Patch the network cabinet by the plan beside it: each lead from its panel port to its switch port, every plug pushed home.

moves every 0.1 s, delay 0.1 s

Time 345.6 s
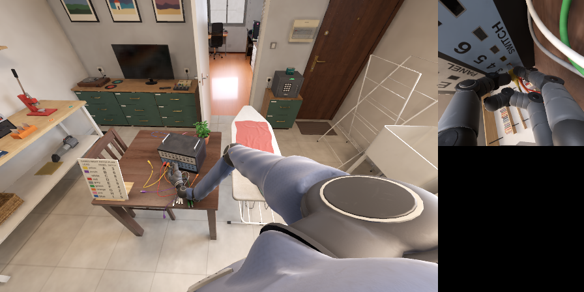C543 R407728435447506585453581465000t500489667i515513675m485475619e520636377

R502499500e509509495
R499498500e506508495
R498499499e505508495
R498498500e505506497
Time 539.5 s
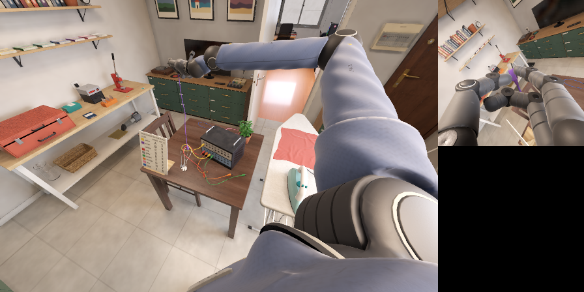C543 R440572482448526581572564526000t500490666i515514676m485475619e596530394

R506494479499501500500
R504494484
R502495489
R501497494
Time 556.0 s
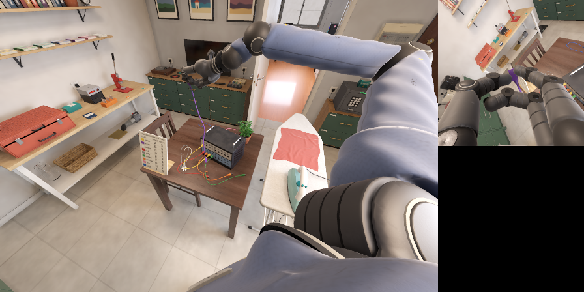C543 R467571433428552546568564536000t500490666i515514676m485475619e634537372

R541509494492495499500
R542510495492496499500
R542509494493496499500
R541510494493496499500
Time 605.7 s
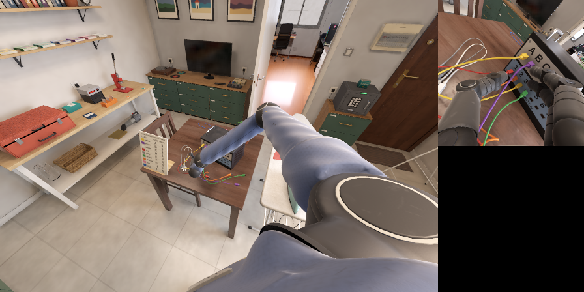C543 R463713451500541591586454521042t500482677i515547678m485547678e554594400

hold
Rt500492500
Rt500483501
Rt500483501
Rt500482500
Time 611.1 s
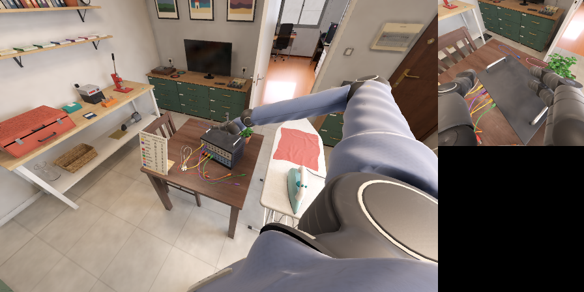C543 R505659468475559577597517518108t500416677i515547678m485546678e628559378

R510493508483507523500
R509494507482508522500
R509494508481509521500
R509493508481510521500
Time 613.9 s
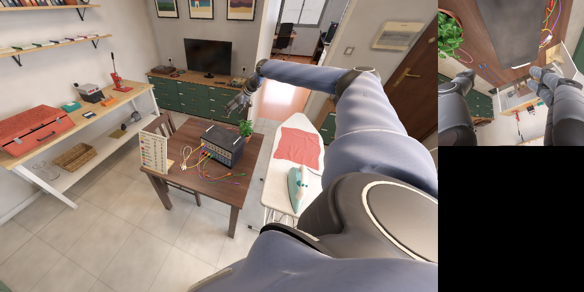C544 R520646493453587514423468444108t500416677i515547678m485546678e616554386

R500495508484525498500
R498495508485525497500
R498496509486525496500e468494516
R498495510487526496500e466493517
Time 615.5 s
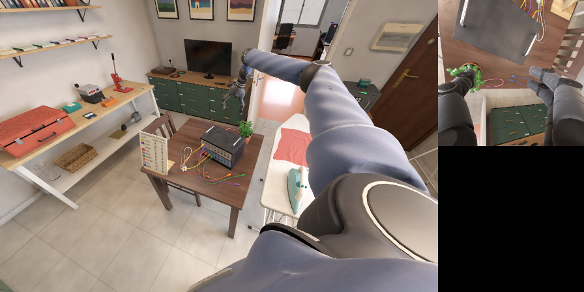C544 R518646505470595507407469522108t500416677i515547678m485546678e589553398

B502501500
B505502499
B509503498
B513505498
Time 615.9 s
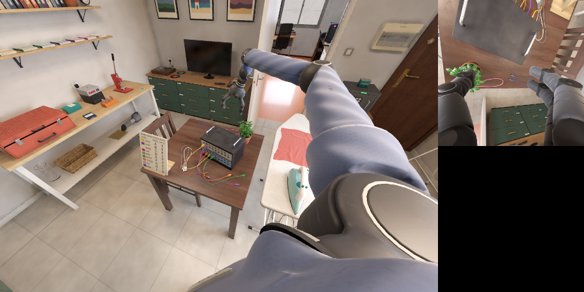C543 R518646505470595507407469522108t500416677i515547678m485546678e588553399

B516507498
B520508498
B523509497
B527511496
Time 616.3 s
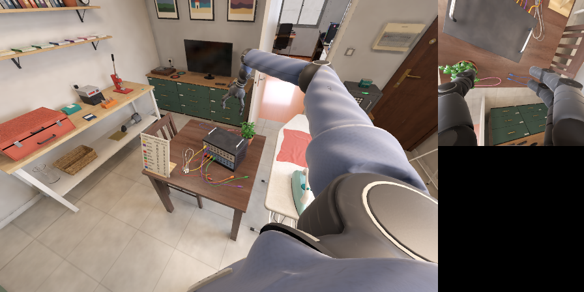C543 R518646505470595507407469522108t500416677i515547678m485546678e588553399

B530512496
B533513496
B536514496
B539516495
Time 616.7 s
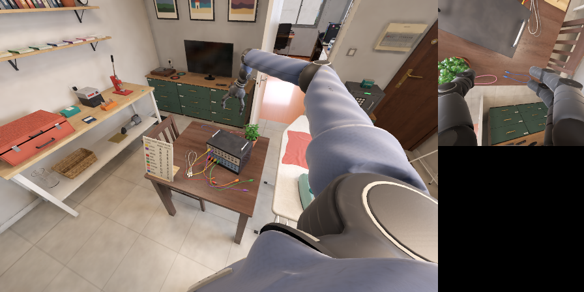C543 R518646505470595507407469522108t500416677i515547678m485546678e588553399

B541517494
B543517494
B545518495
B547519494
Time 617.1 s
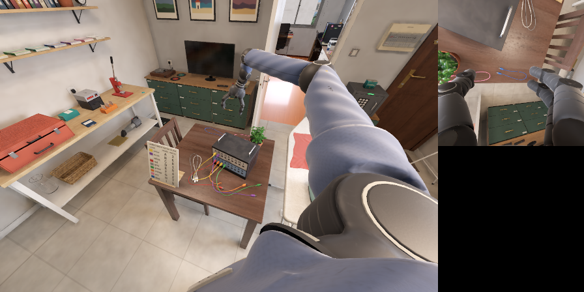C544 R518646505470595507407469522108t500416677i515547678m485546678e588553398

B549519493
B550520493
B551521494
B551520494
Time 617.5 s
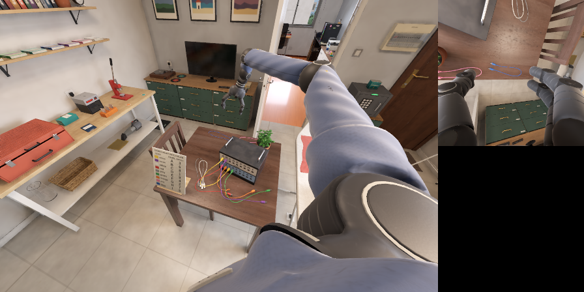C544 R518646505470595507407469522108t500416677i515547678m485546678e588553398

B551520493
B551521493
B551521494
B551520494
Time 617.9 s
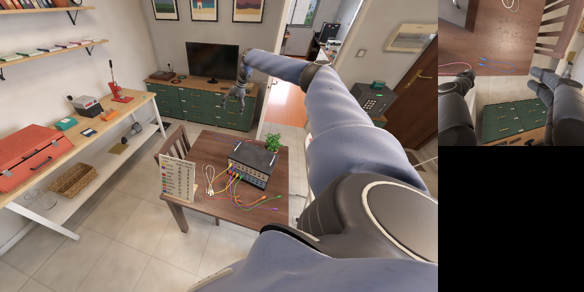C544 R518646505470595507407469522108t500416677i515547678m485546678e589553398

B550519493
B549519493
B547519494
B546519494
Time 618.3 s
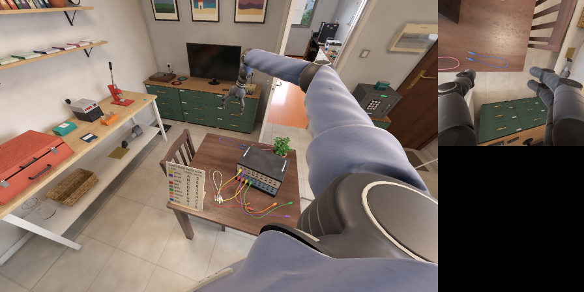C544 R518646505470595507407469522108t500416677i515547678m485546678e589553398

B544518494
B542517495
B539515495
B537514495
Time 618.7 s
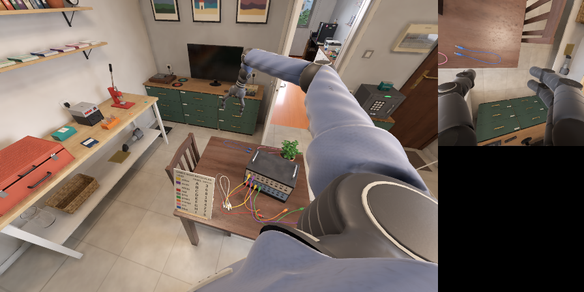C544 R518646505470595507407470522108t500416677i515547678m485546678e590553398

B534514496
B531513496
B528511496
B524510497
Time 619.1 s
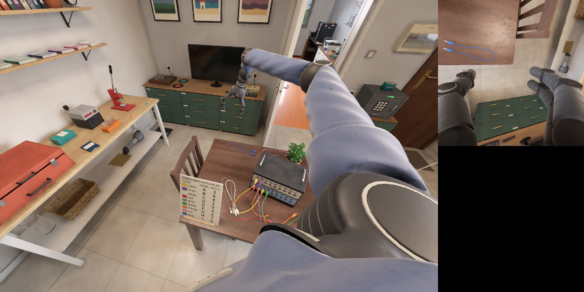C544 R519646504470595507407470522108t500416677i515547678m485546678e590553398

B521508497
B517507498
B514506498
B510504499
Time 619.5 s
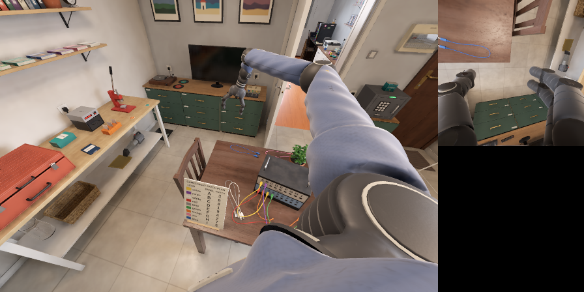C544 R519646504470595507407469522108t500416677i515547678m485546678e589553398

B506502499
hold
hold
hold
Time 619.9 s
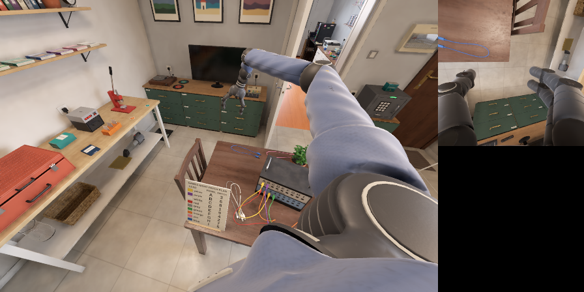C544 R519646504470595507407469522108t500416677i515547678m485546678e589553398

hold
hold
R499517498
R500537498
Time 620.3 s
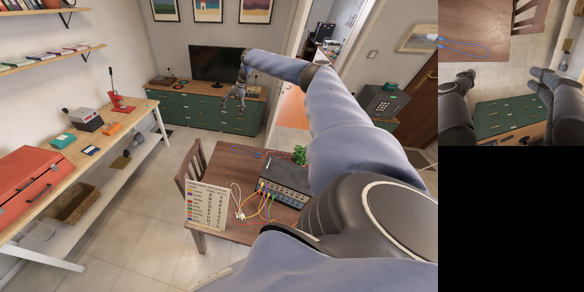C543 R518648505470595507407469522108t500416677i515547678m485546678e588554398

R500553498
R499557498
R498559497
R498558497501501500500e482530503
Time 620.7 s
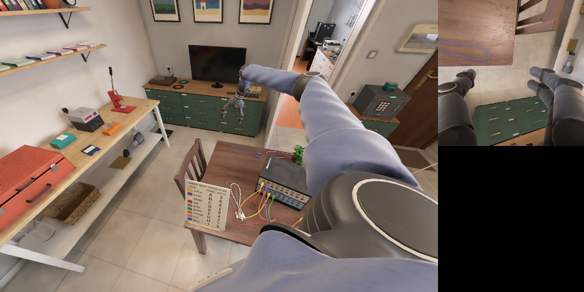C544 R518672505470595507407470522108t500416677i515547678m485546678e585566399

R498559497
R498558497
R497559497
R498559498
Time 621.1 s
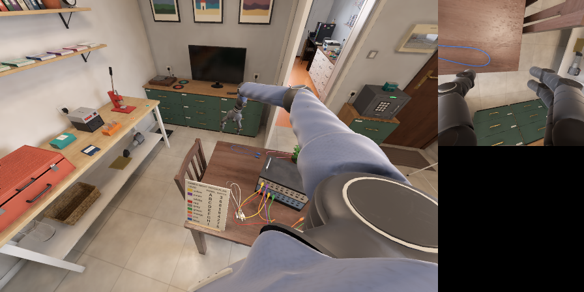C544 R517698504470595507408470523108t500416677i515547678m485546678e577579399

R498557497
R498552496
R499542497501501500500
R499532497e465525498
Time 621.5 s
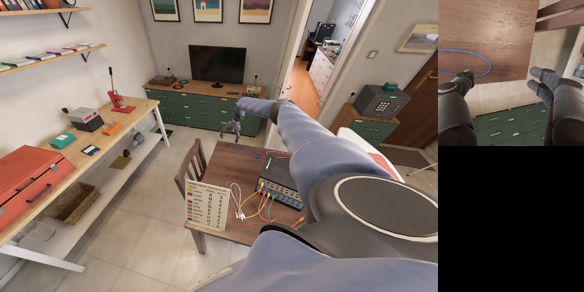C544 R516721504470595507408469523108t500416677i515547678m485546678e565593398

R500517497e474516499
R500505497
hold
hold
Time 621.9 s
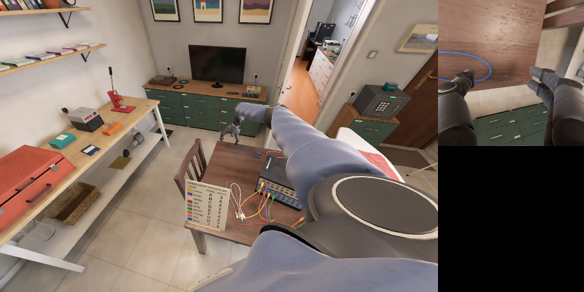C544 R516726504470595507408469523108t500416677i515547678m485546678e562595398

hold
hold
hold
R500498496
hold
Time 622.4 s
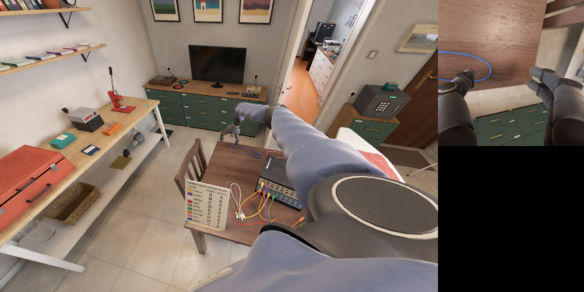C544 R516726504470595507408469523108t500416677i515547678m485546678e562595398

hold
hold
R500504496
R500510496
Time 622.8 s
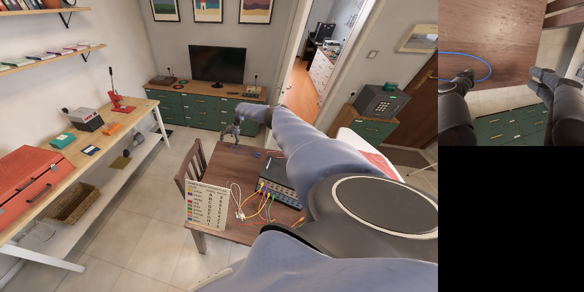C544 R516726504470595508408469523108t500416677i515547678m485546678e562596398

R499511496
R499507496
R500505496
R501505496
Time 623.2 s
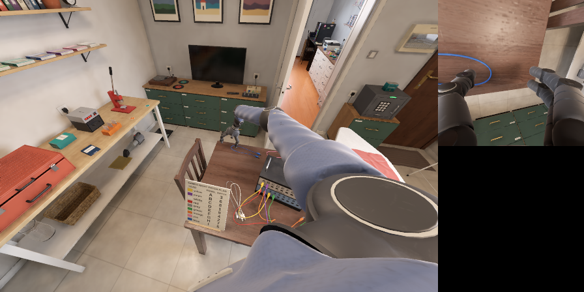C544 R517731504470595507408469523108t500416677i515547678m485546678e558599397

R500506496
R499506495
hold
hold
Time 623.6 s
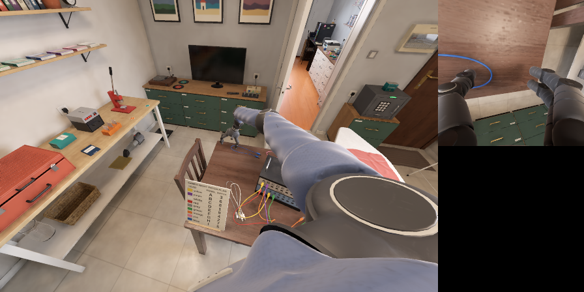C544 R516735504470595507408469523108t500416677i515547678m485546678e553602397

hold
hold
hold
R500498495
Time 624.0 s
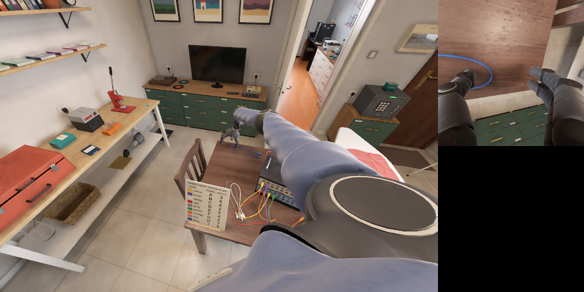C544 R516735504470595507408469523108t500416677i515547678m485546678e553602397

R500498494
hold
hold
hold
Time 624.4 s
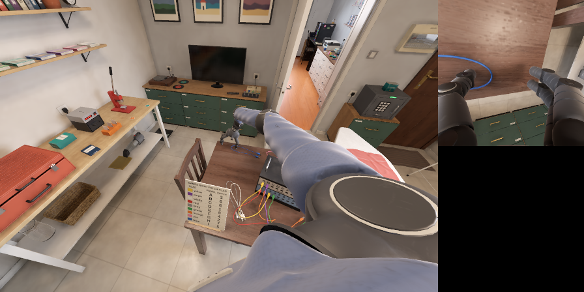C544 R516735504470595507408469523108t500416677i515547678m485546678e554602397

R501499495
R500500495
Rt500499499
Rt500495498
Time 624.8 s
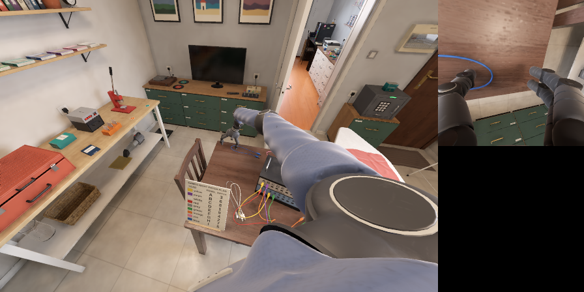C543 R517735504471595507408470523108t500416677i515547678m485546678e553602397

R500499495500500500500t500492497
Rt500489497
hold
hold
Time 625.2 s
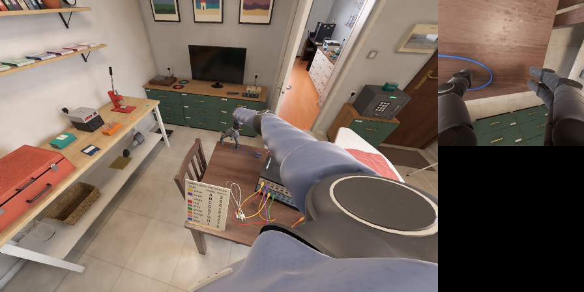C544 R516735504471595507407470523118t500406674i515547678m485546678e551602397

R501499494t500503502
R501500494t500510504
Rt500516505
R499500495t500519504
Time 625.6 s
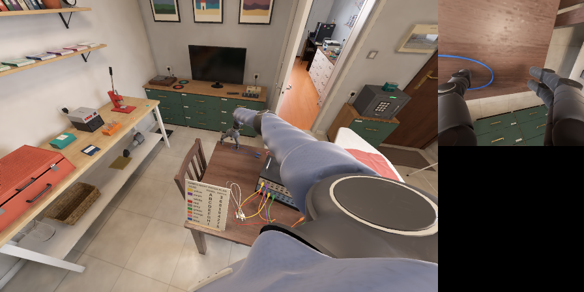C543 R517735504472596507407471523114t500410675i515547678m485546678e551602397

Rt500518503
Rt500514501
Rt500504500
R498501495t500492499
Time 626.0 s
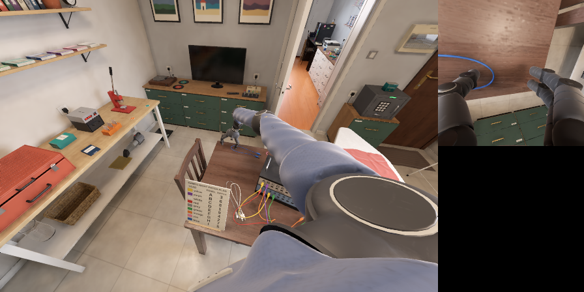C543 R517736504472596507407471523099t500425677i515547678m485546678e550603397

R499501495
Rt500490498
Rt500487496
Rt500484495
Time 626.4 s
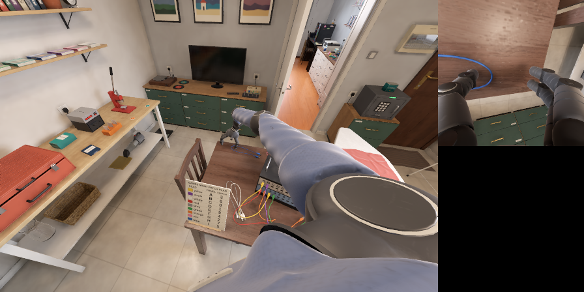C543 R517736505472596507407471523105t500419677i515547678m485546678e549603397

Rt500485495
R501502494t500488496
R499502492t500492498
R498501489t500498501
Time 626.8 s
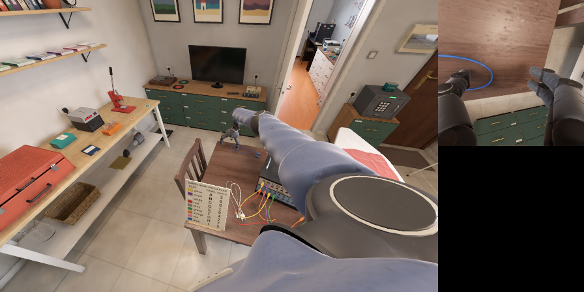C543 R517736504473596507407472523119t500405673i515547678m485546678e549603397

R496501484t500506504
R494501480t500516506
R491501476t500523507
R488501474t500521505
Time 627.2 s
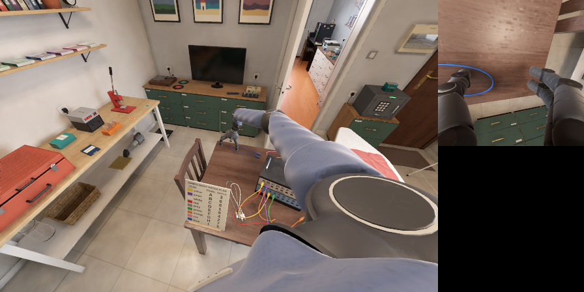C543 R515736498474596507406473523112t500411676i515547678m485546678e563600397

R486501473t500519503
R486502474t500512500
R487502474t500500498
R488501473t500485496
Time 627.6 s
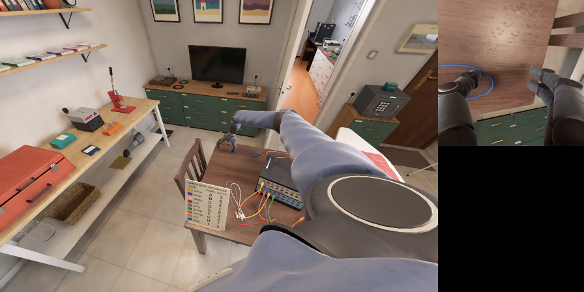C543 R510736488473596507407472523097t500427678i515547678m485546678e576599395

R488500474t500483496
R489501474t500485496
R489501474t500490497
R489501473t500496500
